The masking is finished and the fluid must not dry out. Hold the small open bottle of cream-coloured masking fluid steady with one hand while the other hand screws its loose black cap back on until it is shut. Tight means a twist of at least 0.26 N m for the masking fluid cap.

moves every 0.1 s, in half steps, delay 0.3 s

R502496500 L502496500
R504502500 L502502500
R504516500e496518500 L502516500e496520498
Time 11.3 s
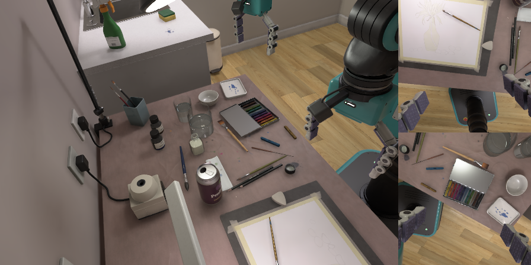C543 R529597442500600500442500581116e626493447 L553603336500600500441500581116e649505363

R504534500e494536500 L504534500e496538498
R502550500e494552498 L504552500e496554498
R502558498e492556499 L504560500e494558498
R502556498e494556498 L502556500e494558498
R502552500e496554500 L502552500e496556498
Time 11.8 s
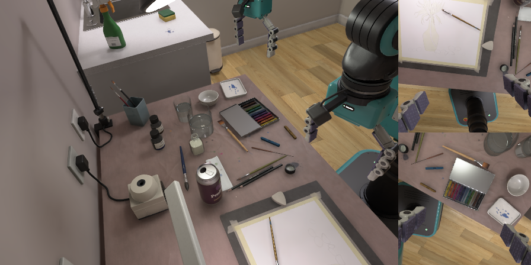C543 R529600442500600500442500581116e625495447 L553606336500600500441500581116e648507363

R504544500e498554500 L502546500e498554498
R504532500e504550500 L504534500e502550500
hold
hold
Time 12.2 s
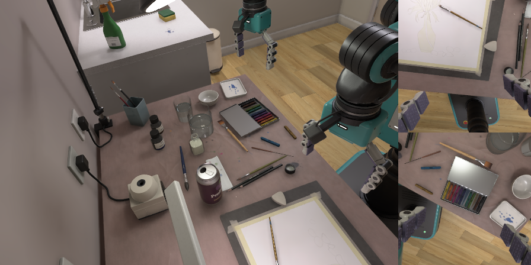C543 R529610442500600500442500581116e625504447 L552616336500600500441500581116e648516363

hold
L502498498
hold
R502498500
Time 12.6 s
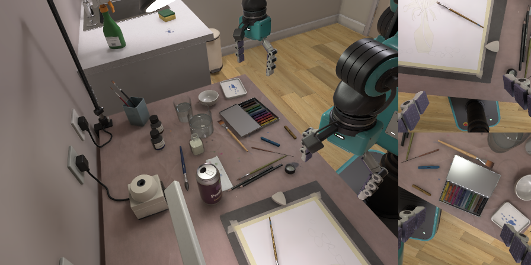C543 R529614442500600500442500581116e626510447 L553621336500600500441500581116e649522363

R502498500500500500460 L502498500500500500460
R502498498496496500460 L501502508500504500460
R500498496492492501460 L499508520500510500460
R497500492486484499460 L495522542500522502460
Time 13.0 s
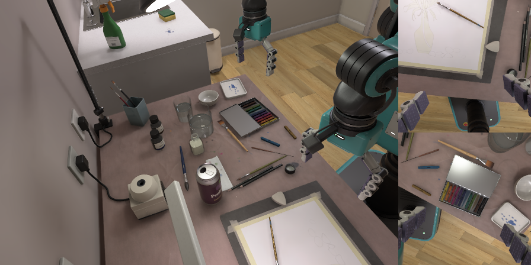C543 R529614442500600500442500581116e626510447 L553621336500600500441500581116e649522363

R495502490478478499474 L490534565500534502460
R495504486472472500500 L486548587500542502477
R493506482470470502500 L482556601500546500500
R491506481468468504500 L481562609500546500500
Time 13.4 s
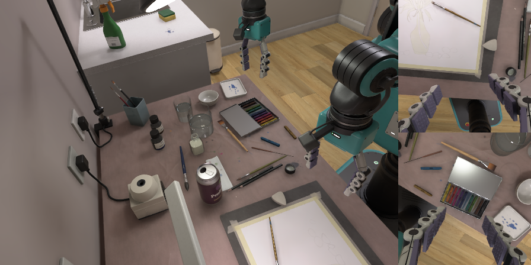C543 R528615441501600496438503579060e625511448 L552622339500600500446500584075e648523364

R491506479468468504500 L481566609500546500500
R491506481468468504500 L482568601500546502500
R491504481468468506500 L486568589502548502500
R493504482466470508500 L489564571502548502500
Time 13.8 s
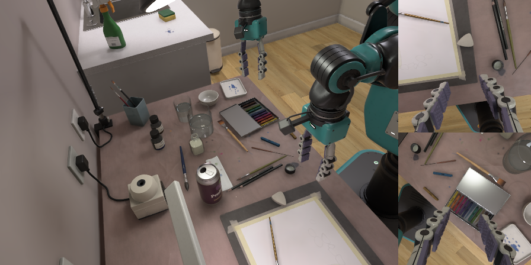C543 R527616439502598480426515566050e621511449 L549632355500600499469500595052e643525369

R495502484467470510500 L491556555502546500500
R497500488473476510500 L496540534500538500500
R499498492480482507500 L499524520500528500500
R502498496488490505500 L503510508500516502500
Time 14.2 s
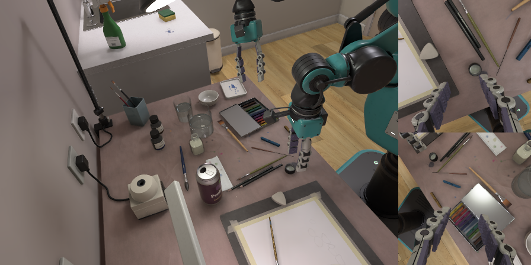C543 R525618435505593463415524547050e616513450 L545644370499600500496500600052e637530374

hold
hold
L502498500500502500500
hold
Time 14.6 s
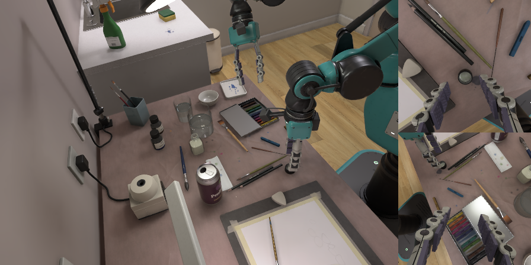C543 R524618434506587452409525533050e612514452 L545650375499600500514500599052e634533376

hold
hold
L502496500
hold
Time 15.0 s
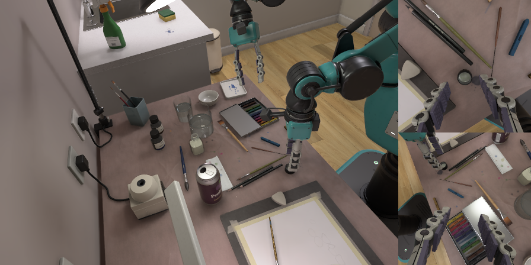C543 R524618434506587451409525533050e612514452 L545650375499600500516500599052e633533376

R504494498 L504494500
L504492500
hold
hold
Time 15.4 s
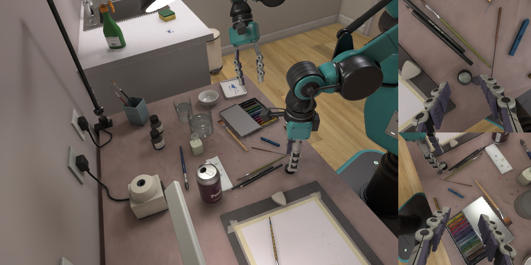C543 R524618434506587451409525533050e612514452 L545650375499600500516500599052e633533376

hold
L502508498500500500490
L502522498
L502538498
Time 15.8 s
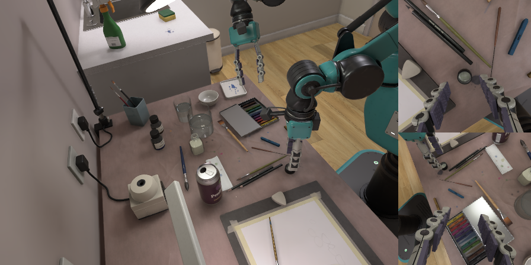C543 R525618434506587451409525533050e612514452 L545649375499600500516500599052e634532376

L502546498
L502542498
L502530498
L502516500
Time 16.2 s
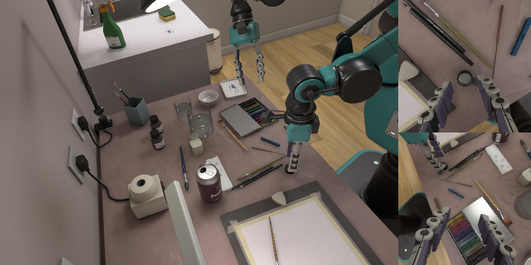C543 R525618434506587451409525533050e612514452 L545653375499600500516500599042e632534376

hold
L502498500
L502496500502500500479
hold
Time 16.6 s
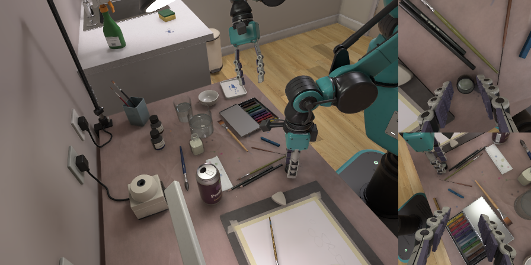C543 R524618434506587451409525533050e612514452 L545659375499600500516500599042e629537375

hold
hold
hold
hold
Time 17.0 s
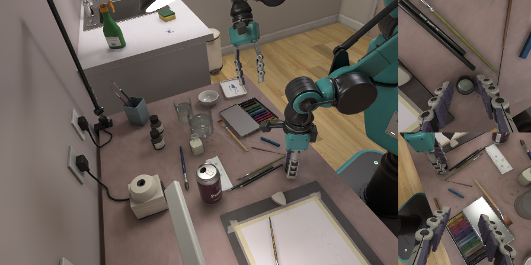C543 R525618434506587451409525533050e612514452 L545659375499600500516500599038e629537375

L502494500
R502496498496496500500 L502482500500500500490
R502496496490492503500 L502466500
R499498492482486507500 L502448500502500502500
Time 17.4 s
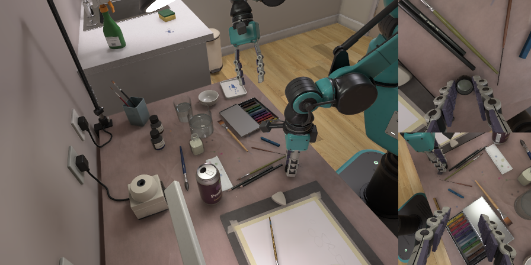C543 R525618434506587451409525533050e612514452 L545659375499600501516500599028e629537375

R497500490477480512500 L500438502506500502500
R495502486471476514500 L495442508518502503500
R493504484469476516500 L487450515528504504500
R491504483467476516500 L479460519539506508500
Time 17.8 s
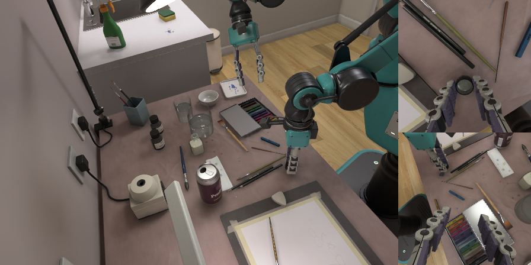C543 R524618433507585448408525529050e610515453 L545656375499600501516499599028e631535375

R491504483467478518500 L475466524545508509500
R493502482467478518500 L474470526547508509500
R493504484467478520500 L474472528549508509500
R493504484467480520500 L472472528549506509500
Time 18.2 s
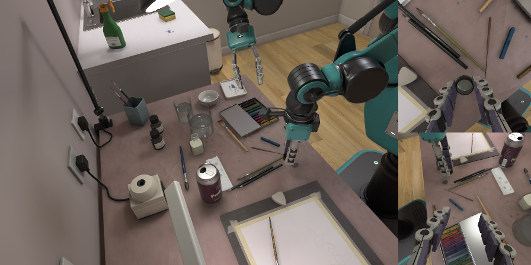C543 R523619430509575434403521511050e604518456 L542647377497599514518487598028e634532373

R493504484467480522500 L472472528549506509500
R493502484467482522500 L472472528549506511500
R491502485465484522500 L474470528549506511500
R493502484465484524500 L474470528547506511500
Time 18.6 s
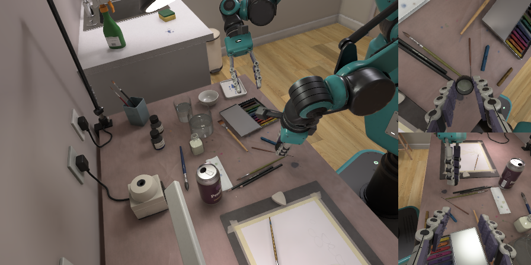C543 R521621428510562422401511495050e596522459 L538642381493591540523462590028e632534368

R493504484465486524500 L474470526547506511500
R493504484465488524500 L474470528547506513500
R493504484467488524500 L474470526549504513500
R493502484468490526500 L472470526549504513500
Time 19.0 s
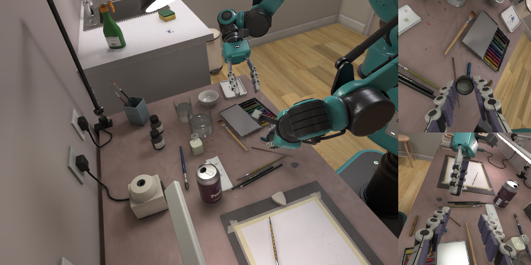C543 R520622425512547412401496485050e588528462 L533638386490576564529441575028e628539363

R493502484466490526500 L474470526547504513500
R493502484466492526500 L474470526547504513500
R493504484466494526500 L474470526547504513500
R493502486466496528500 L474470526549504513500
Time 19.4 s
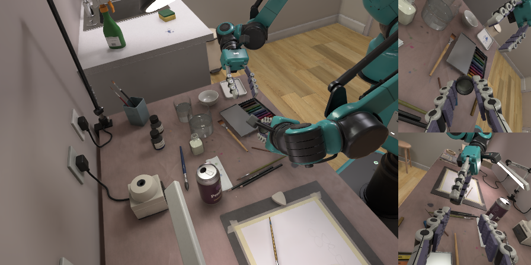C543 R518623422513531406404478480050e580535464 L527634391487556582536425556028e623547359

R495500488468496526500 L473470524547502513500
R497498492473498522500 L477472521547502513500
R500498494481498515500 L481474519545500513500
L489480513537500512500
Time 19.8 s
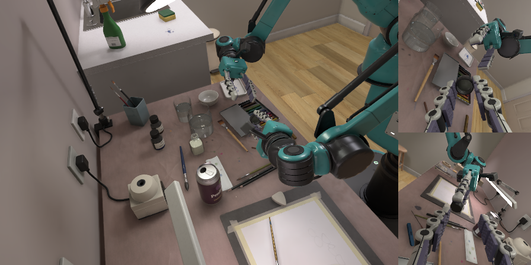C543 R516624420513513402410460483050e573544466 L522629395486531594543416534028e617557357

L493486508529500508500
R502496500
L500494502
hold
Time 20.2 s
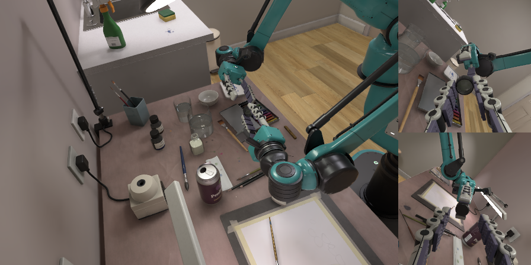C543 R516624418513502401415449487050e569550466 L519625399486505599550414512028e613568356

hold
R503496492500500502494
R503496482
R506498466
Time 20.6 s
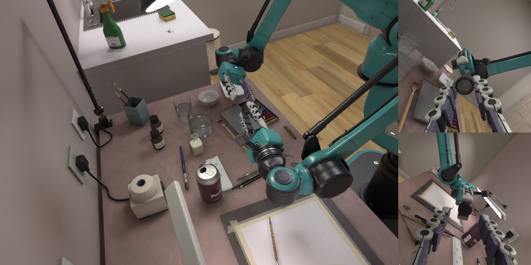C543 R516624418514502401415449488050e569550466 L518625399486498599551414505028e612571356

R507498455
R507498451
R507496455
R506496466
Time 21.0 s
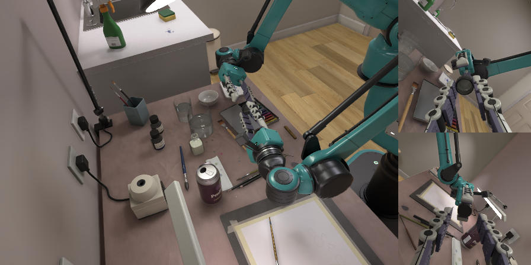C543 R516624416514502401415448488044e569550465 L518625399486498599551414506028e612571356

R504496476
hold
hold
hold
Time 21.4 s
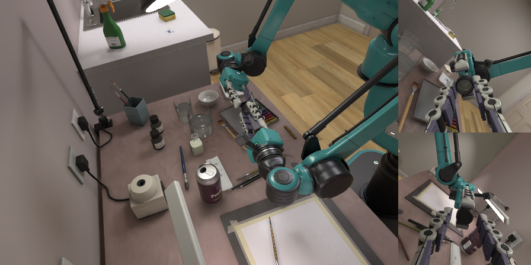C543 R517624409514502401415448487044e569549461 L518625399486498599551414506028e612571356

R504496498500500500460
R504496500500500500460
R502496500500500500460
R502496500500500500460
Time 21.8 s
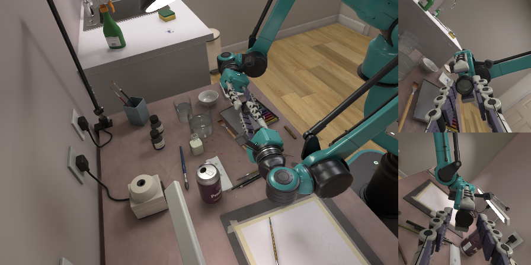C543 R517624407514502401415448488044e568549460 L518625399486498599551414506028e612571356

hold
hold
L504496500500500500522
hold
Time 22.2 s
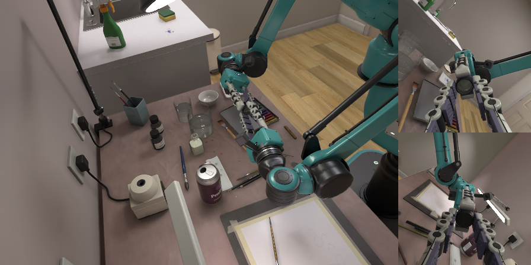C543 R517624407514502401415449488028e569549460 L518625399486498599551414506028e612571356

hold
hold
L502496496
R502496506 L505498482
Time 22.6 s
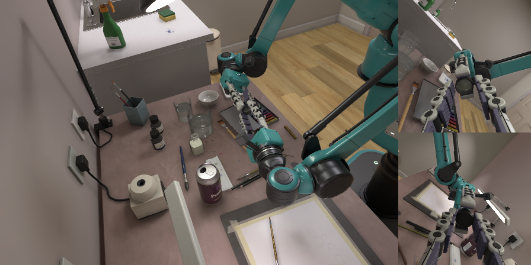C543 R517624407514502401415449488028e568549460 L518625399486498599551414506046e612571356

R501496514502500502500 L506498466500500502522
R501496522510500505500 L507498455
R502496524521500509500 L505500456498498502500
R504496524531500514500 L498504470490496507500
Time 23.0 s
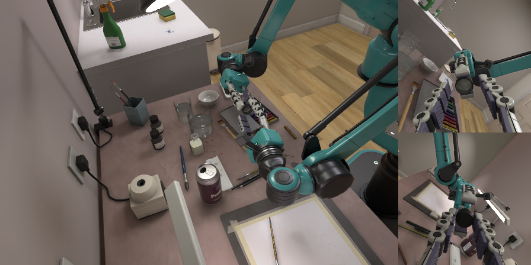C543 R517624407514502401415449488028e569549460 L518625398486498599551414506050e612571356

R503496520539498518500 L487510485485492513500
R505496518543496521500 L476516498477488520500
R505496516545496521500 L468522504473486522500
R505496516545494521500 L462524506469486522500
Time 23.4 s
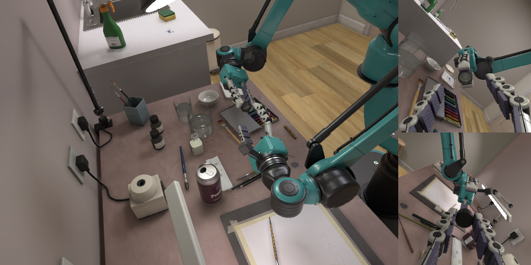C543 R516625411513511402417446483028e572545462 L518625392485499599552415507072e612571353

R507494516547494521500 L460526507469488522500
R505494516547494521500 L460526507467488522500
R507494518547492521500 L460526507467490522500
R507494518547490519500 L460526509465490522500
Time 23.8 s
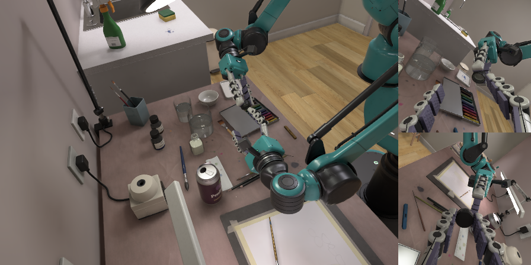C543 R516625413513534407424443469028e581534459 L514629392479509597559422520072e613569353

R505496518547490519500 L460526509465490522500
R505496518547490517500 L460526507465492522500
R505494518545488517500 L460526507465492520500
R505494518547488517500 L460526507465494520500
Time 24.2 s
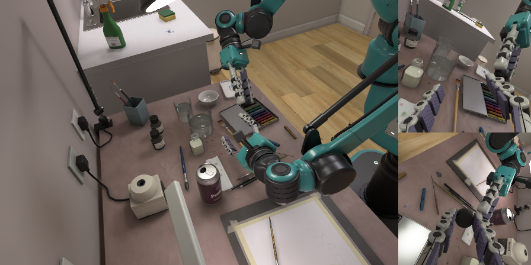C543 R517624417511562422434446448028e592525455 L506634393470525592567437539072e613567356

R505494518547486515500 L460526507465494520500
R505494518547486515500 L460524505463494518500
R505494518547486513500 L460524505463496518500
R505498516547486513500 L458524505463496518500
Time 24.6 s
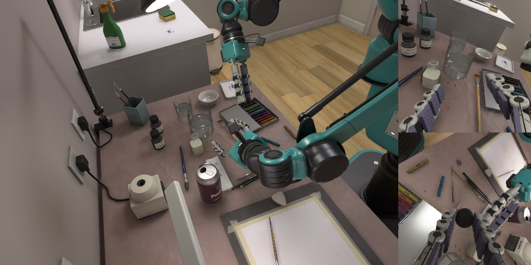C543 R517624420508581442443456431028e601519451 L499639394462539584572455553072e613566359

R505502514547486511500 L456524503463498516500
R503504512547484511500 L458522501463498516500
R503506510547484509500 L462518498463498514500
R503504508539488508500 L474512498469500512500
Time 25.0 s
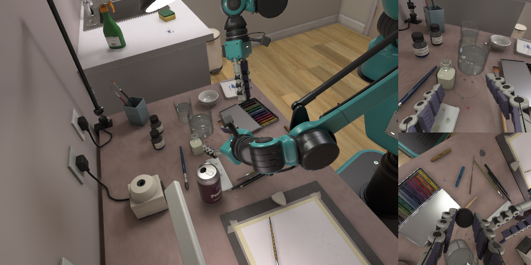C543 R518624423505594467452473417028e607516447 L492644395456551574574475562072e612565363

R502502504528492506500 L484504497476500508500
R502498502516496503500
hold
L502496500498500502500
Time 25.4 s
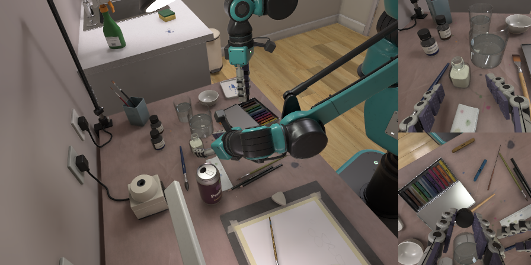C543 R518625425502599490460491409028e610515443 L485648395451561563575493565072e611566366

hold
hold
L502496500
L498500504500498500490
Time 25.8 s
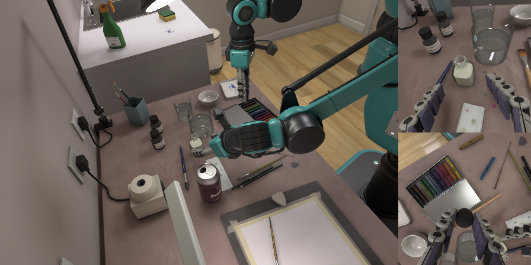C543 R518626425500600500462500407028e610515442 L484649394450564558576500565072e612566367

L493508510
L485518521
L476530532
L472534536
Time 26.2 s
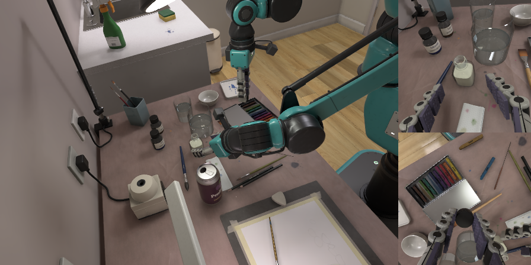C543 R518626425500600500462500407028e610515442 L484649395450564558576500566072e611566367

L470536536
L476528530
R504496500 L483520523
L491510515
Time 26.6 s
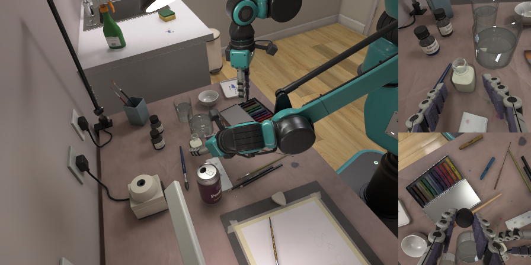C543 R518626425500600500462500407028e610515442 L480653399450564558575500566062e609572370

hold
hold
hold
L502496500500500500460
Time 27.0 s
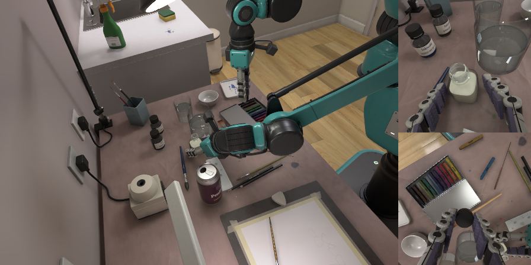C543 R518626425500600500462500407028e610515442 L476658403450564558575500566062e607580372

L502496500500500500460
L502496500500500500460
L504496500500500500460
L504496500500500500490
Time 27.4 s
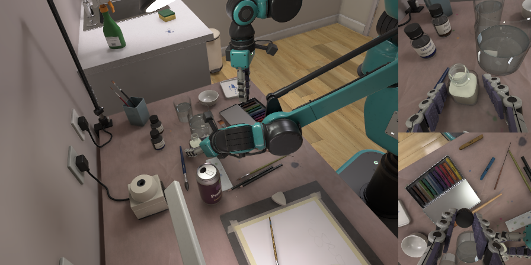C543 R518626425500600500462500407028e610515442 L476658404449564558575500566062e607580372

L504496500500500500490
R500498496 L502494500500500502490
R493500486 L502490498
R480502471 L510486497
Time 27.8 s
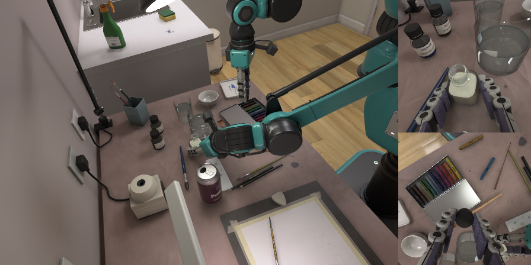C543 R518626425500600500462500407028e610515442 L476658404450564558575500566045e607580372

R467506452 L524486494500500500500
R452510435 L543488489
R441512420 L567490484
R436516416 L583488479
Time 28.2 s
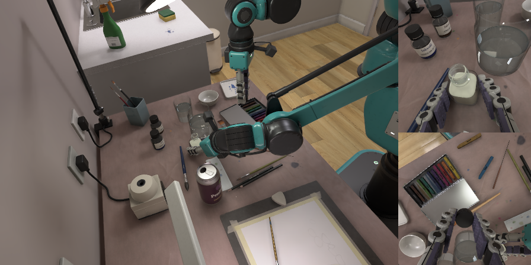C543 R517626423500600500462500407028e609516442 L476658404449564558575500566044e607579372

R438520416 L593490478
R447526427 L587490480
R458532441 L571492483
R471532458 L549494489
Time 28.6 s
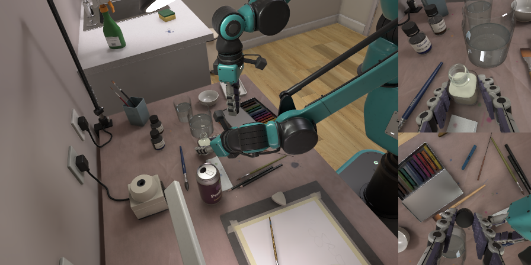C543 R509628413501600500462500407028e599521436 L483657402449564557575500566044e610568371

R482524475 L530496494
R493514488 L516496497
hold
hold
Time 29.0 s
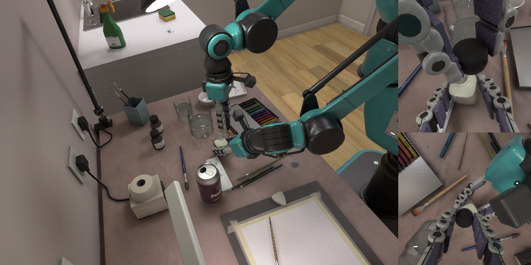C543 R499634400500600500462500407028e590527431 L497656399449564557575500566044e615558369

hold
hold
R502498500
R504502500
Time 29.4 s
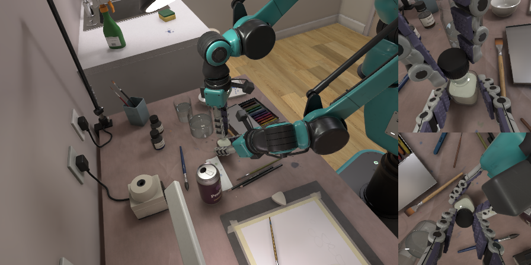C543 R498636399500600500462500407028e589529430 L499656398449564558575500566044e615557369

R504508500
R504510500
R502510500
R502510500
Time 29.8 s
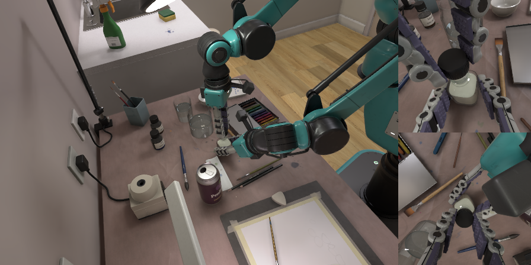C543 R498637399500600500462500407028e589529430 L499656398449564558575500566044e615557369

R502510500
R504508500
hold
hold
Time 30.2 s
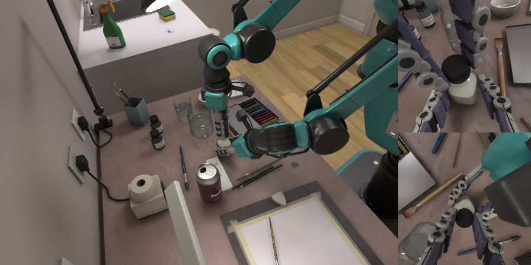C543 R498639399500600500462500407028e588530430 L499656398449564558575500566044e615557369

R502496500
hold
hold
hold
